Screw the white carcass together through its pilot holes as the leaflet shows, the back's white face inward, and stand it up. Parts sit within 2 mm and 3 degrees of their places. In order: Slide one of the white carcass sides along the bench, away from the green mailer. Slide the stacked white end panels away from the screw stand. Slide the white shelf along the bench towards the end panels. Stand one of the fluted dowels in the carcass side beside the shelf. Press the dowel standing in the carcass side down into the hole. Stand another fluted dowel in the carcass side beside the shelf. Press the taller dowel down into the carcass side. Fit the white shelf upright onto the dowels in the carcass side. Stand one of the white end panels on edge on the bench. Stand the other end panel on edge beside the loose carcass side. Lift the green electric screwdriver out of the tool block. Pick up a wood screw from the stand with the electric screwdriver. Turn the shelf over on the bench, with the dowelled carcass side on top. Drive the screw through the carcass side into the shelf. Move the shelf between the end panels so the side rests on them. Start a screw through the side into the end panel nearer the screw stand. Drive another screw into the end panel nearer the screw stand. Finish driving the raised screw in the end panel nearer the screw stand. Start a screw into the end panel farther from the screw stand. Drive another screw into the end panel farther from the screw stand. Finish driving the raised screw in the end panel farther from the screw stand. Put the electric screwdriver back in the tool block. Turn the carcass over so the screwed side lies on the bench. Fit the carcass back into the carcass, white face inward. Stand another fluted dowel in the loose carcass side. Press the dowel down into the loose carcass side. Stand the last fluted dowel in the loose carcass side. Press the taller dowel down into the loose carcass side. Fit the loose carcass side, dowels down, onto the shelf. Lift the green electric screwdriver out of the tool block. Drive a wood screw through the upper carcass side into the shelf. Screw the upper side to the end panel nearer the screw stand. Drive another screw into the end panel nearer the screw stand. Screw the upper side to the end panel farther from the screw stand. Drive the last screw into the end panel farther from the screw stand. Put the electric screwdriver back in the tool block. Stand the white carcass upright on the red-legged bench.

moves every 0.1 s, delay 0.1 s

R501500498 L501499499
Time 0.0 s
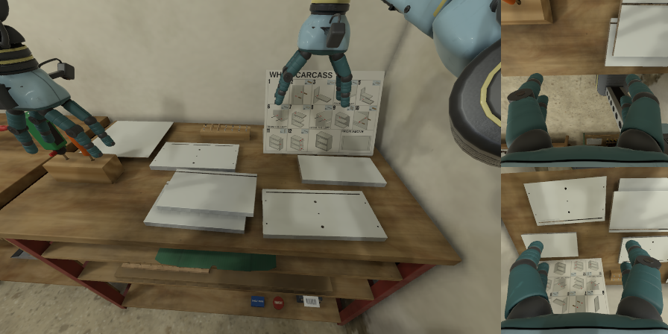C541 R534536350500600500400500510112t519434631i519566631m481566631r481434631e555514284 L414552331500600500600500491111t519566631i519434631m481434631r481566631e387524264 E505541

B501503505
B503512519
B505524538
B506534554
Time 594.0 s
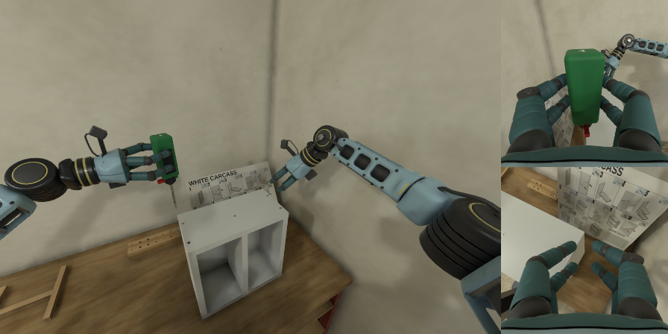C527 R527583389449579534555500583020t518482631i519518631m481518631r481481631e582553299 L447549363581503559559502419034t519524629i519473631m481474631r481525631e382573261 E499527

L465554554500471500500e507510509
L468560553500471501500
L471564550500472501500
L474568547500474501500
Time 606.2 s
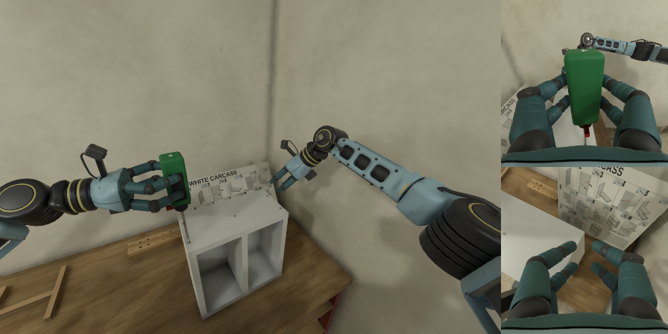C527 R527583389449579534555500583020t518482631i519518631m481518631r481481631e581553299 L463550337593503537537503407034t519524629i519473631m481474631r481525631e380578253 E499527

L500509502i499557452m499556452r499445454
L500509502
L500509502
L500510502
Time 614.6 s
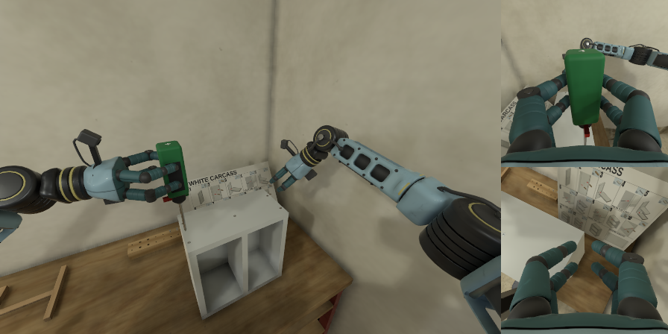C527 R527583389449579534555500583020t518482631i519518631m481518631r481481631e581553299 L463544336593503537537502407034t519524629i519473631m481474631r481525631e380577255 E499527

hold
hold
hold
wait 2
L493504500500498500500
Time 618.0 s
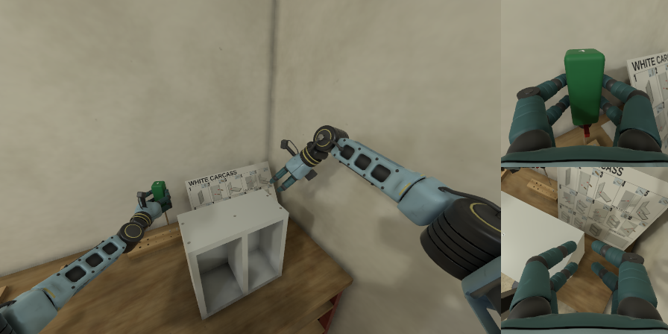C527 R527583389449579534555500583020t518482631i519518631m481518631r481481631e582553298 L413611409501503600600502499034t519524629i519473631m481474631r481525631e403591279 E499527

hold
hold
L502496498
hold
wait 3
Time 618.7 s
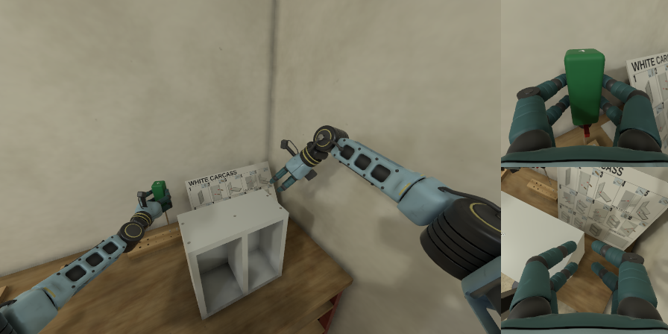C527 R527583389449579534555500583020t518482631i519518631m481518631r481481631e582553298 L413610409501503600600502499034t519524629i519473631m481474631r481525631e403591279 E499527

L501501497
L501506497
L501511497500501500500
L501514497
L501513497
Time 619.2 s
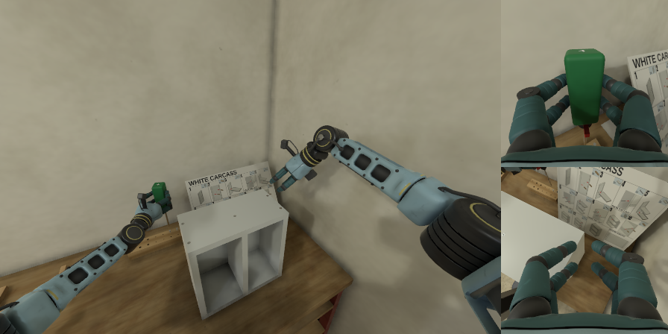C527 R527583389449579534555500583020t518482631i519518631m481518631r481481631e582553298 L413613409501503600600502499034t519524629i519473631m481474631r481525631e404592279 E499527

L500510497
L500506497
L500504497
L500501496
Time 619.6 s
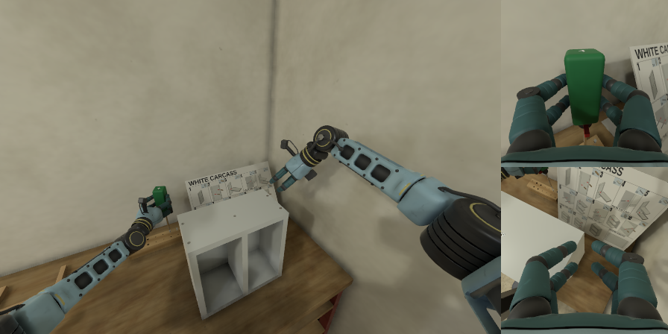C527 R527583389449579534555500583020t518482631i519518631m481518631r481481631e582553298 L412617409502503600600502498034t519524629i519473631m481474631r481525631e406593279 E499527

L501500496
L502499496
L504499496
L504499497
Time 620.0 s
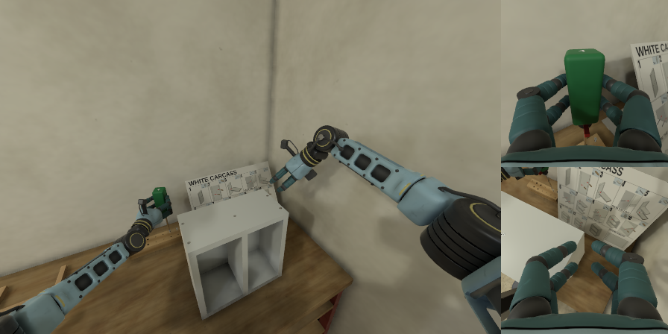C527 R527583389449579534555500583020t518482631i519518631m481518631r481481631e582553298 L412618408502503600600502498034t519524629i519473631m481474631r481525631e406594279 E499527

L504499498
L502499499
L501499500
L500499499
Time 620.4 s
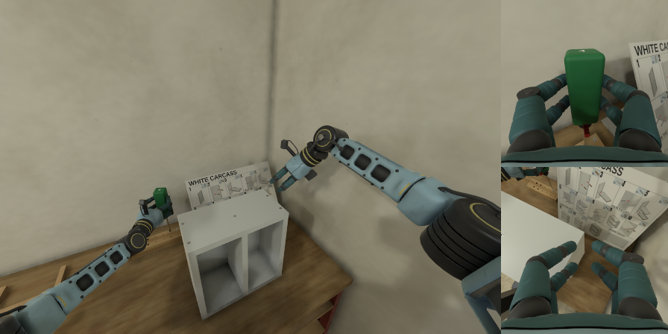C527 R527583389449579534555500583020t518482631i519518631m481518631r481481631e582553298 L413618408502503600600502498034t519524629i519473631m481474631r481525631e406594279 E499527

hold
L500500497
L501500497
hold
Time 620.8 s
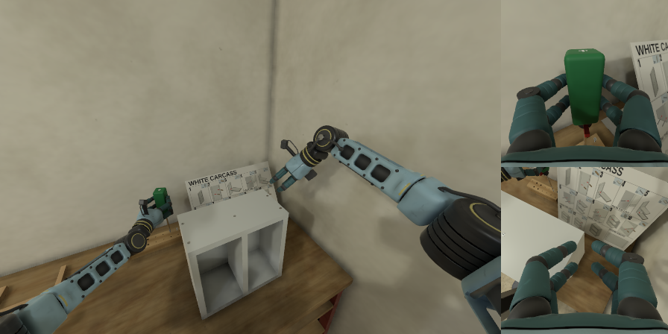C527 R527583389449579534555500583020t518482631i519518631m481518631r481481631e582553299 L413618409502503600600502498034t519524629i519473631m481474631r481525631e407594280 E499527

hold
L501496498
L501491498
L501485498
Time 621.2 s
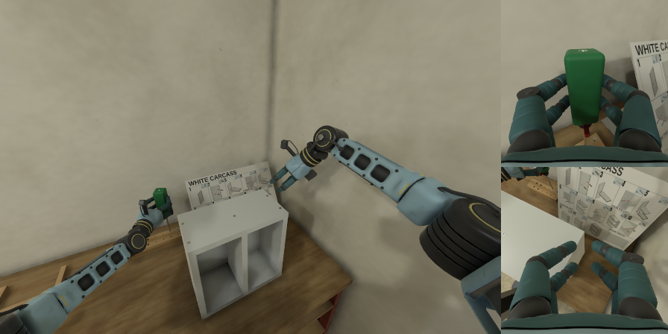C527 R527583389449579534555500583020t518482631i519518631m481518631r481481631e581553299 L413618409502503600600502498034t519524629i519473631m481474631r481525631e407594280 E499527

L501478498
L502473497
L502470496
L502470497
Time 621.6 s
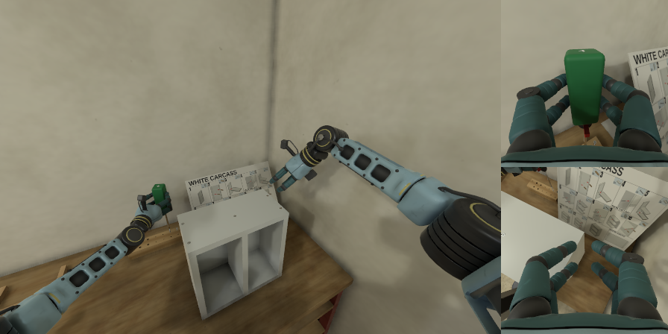C527 R527583389449579534555500583020t518482631i519518631m481518631r481481631e582553298 L413613409502503600600502498034t519524629i519473631m481474631r481525631e405593279 E499527

L501473497
L501477498
L501482498
L501487498
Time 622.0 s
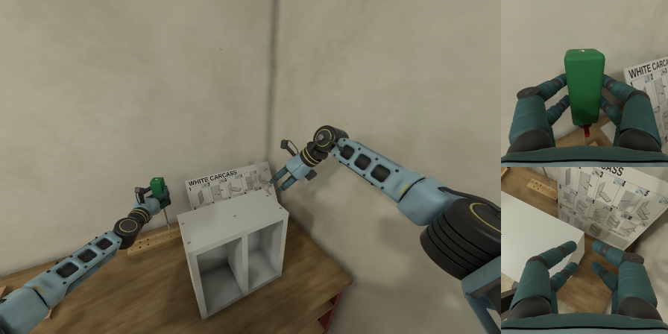C527 R527583389449579534555500583020t518482631i519518631m481518631r481481631e582553298 L413605408502503600600502498034t519524629i519473631m481474631r481525631e401589278 E499527

hold
hold
hold
hold
R505496495 L498489497500505500500
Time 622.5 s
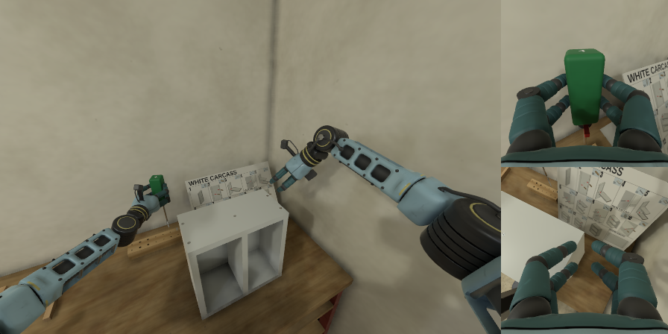C527 R527583389449579534555500583020t518482631i519518631m481518631r481481631e582553298 L413603408502503600600502498034t519524629i519473631m481474631r481525631e400587278 E499527

R509493492 L496479496500511500500
R517492486 L495465494500517500500i499557453m499556452r499445454
R523494481 L498455492500522501500
R528498478 L509446489500525501500
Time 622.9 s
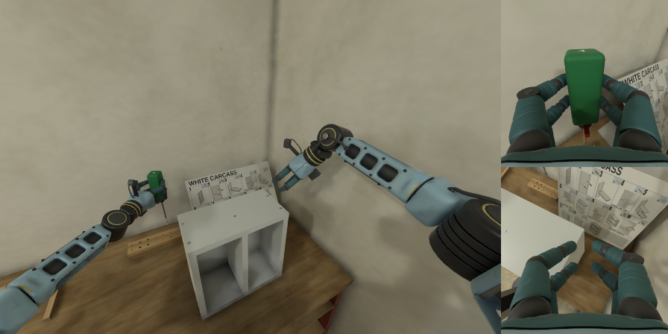C527 R530581387449579534555500583020t518482631i519518631m481518631r481481631e585552297 L412597408514503599599502486034t519524629i519473631m481474631r481525631e399588277 E499527

R531501478 L522439487501526501500
R530503481 L539437487501524500500
R528503485 L551438487501521500500
R523502489 L561442486501517500500
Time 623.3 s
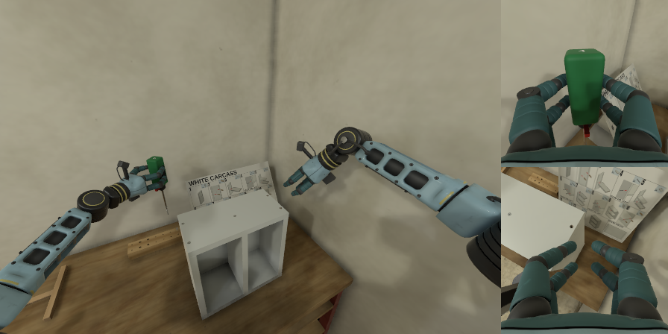C527 R538582381449579535556500583020t518482631i519518631m481518631r481481631e595553293 L419580405539504592592503461034t519524629i519473631m481474631r481525631e399587277 E499527

R517502491 L567446485500514500500
R510501494 L571451484500511500500
R505500496 L573454483500509500500
L575457482501507500500
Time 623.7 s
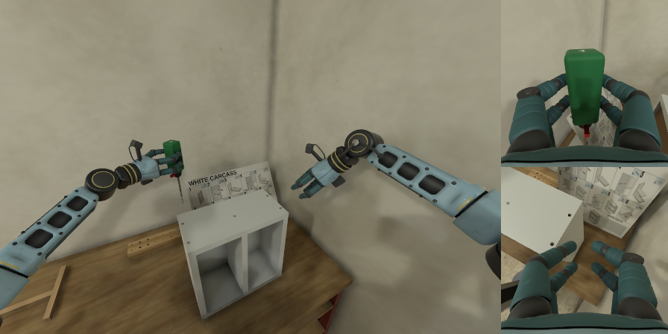C527 R543582379449579534555500583020t518482631i519518631m481518631r481481631e600554290 L439564401552504585585503448034t519524629i519473631m481474631r481525631e397580280 E499527

L576459481501506500500
L577462479501505500500
L578463478500504500500
L578465478500503499500
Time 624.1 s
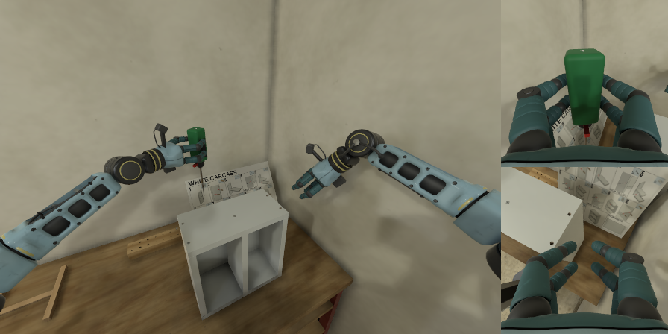C527 R544582379449579534555500583020t518482631i519518631m481518631r481481631e600554290 L462552396557504582582503443034t519524629i519473631m481474631r481525631e399572283 E499527

L578465478500503499500
L577467478
L575468477
L571471478
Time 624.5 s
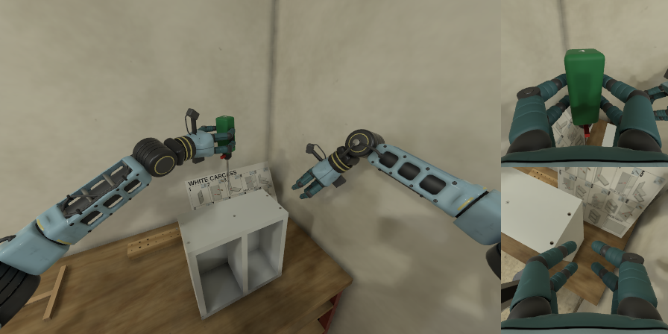C527 R543582379449579534555500583020t518482631i519518631m481518631r481481631e600554290 L487542390559504580580503441034t519524629i519473631m481474631r481525631e407569290 E499527

L565475479e541495519
L553483482e536496515
L541490485501501500500e527497510
L526499490e518500506
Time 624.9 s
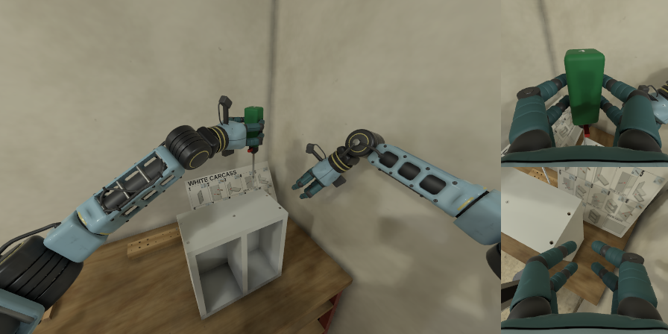C527 R543582379449579534555500583020t518482631i519518631m481518631r481481631e600554290 L506535384559503580580503440034t519524629i519473631m481474631r481525631e419568296 E499527

L515505493
L506508496
R499499498 L502508497
hold
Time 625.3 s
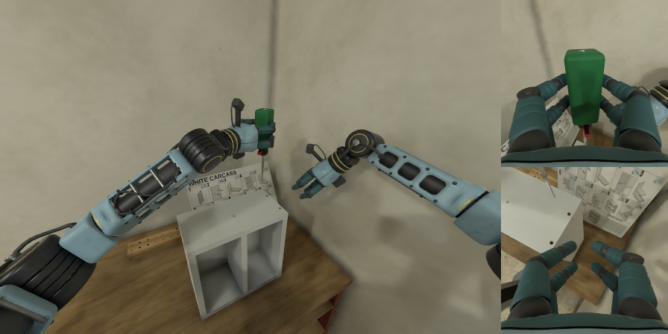C527 R543583379449579534555500583020t518482631i519518631m481518631r481481631e600554290 L512537383560503580580503440034t519524629i519473631m481474631r481525631e424569298 E499527

hold
L499500498
hold
hold
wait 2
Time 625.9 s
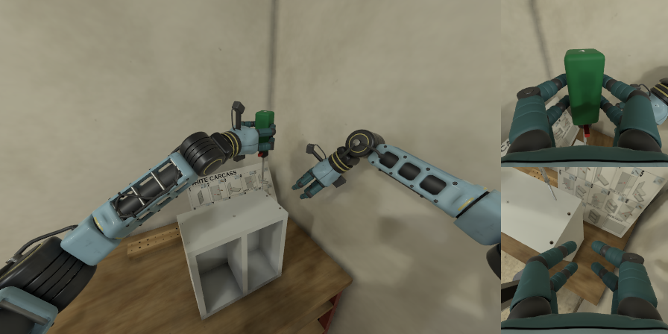C527 R544583379449579534555500583020t518482631i519518631m481518631r481481631e600554289 L512538383560503580580503440034t519524629i519473631m481474631r481525631e424570298 E499527

R499498498 L498500498i499557453m499556452r499445454
L497500498i499557453m499556452r499445454
Li499557453m499556452r499445454
L497499498i499557453m499556452r499445454
Li499557453m499556452r499445454
